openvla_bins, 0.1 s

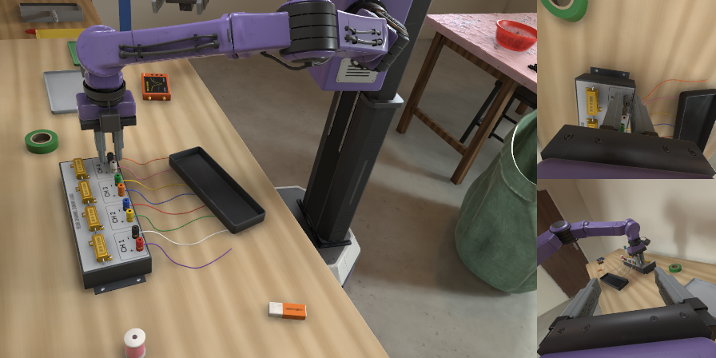R -216 -410 1075, -6 69 -73, -100 -5 3, 94. L -306 -51 876, -16 76 63, 91 -14 40, 19. Camera 630, 16 -76 -63

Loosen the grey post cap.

128 128 128 128 128 128 255 128 128 128 128 128 128 0
